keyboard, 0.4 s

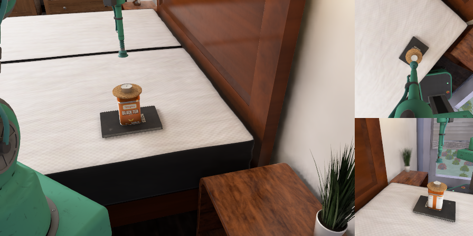R -171 371 920, 0 100 0, 86 0 -51, 40. Camera 674, 0 55 83, 100 0 0

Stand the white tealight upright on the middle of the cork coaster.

> d1 r3
